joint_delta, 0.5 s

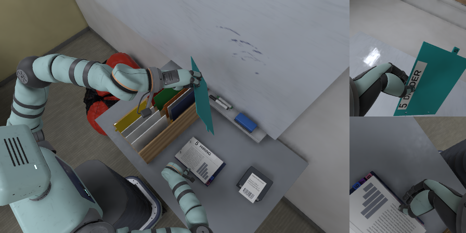R joints 68 58 -91 114 71 -72 -80, 455 -202 794, 78 4 -62, -62 -4 -78, 12, tips 14 28 104, 18 53 105, 3 52 104. L joints 147 29 -102 68 100 -49 59, 565 -137 1372, 59 -9 -80, -63 56 -53, 0, tips 13 -35 104, 18 -44 105, 3 -45 105. Torso joints 252. Base. Camera 308 -381 1872, 26 37 -89, 73 -68 -8

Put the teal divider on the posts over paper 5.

R421549505646236423680509t500495501i500504501m500505501 L499500500500500501499500t502484493i499508496m500506496 B500500500
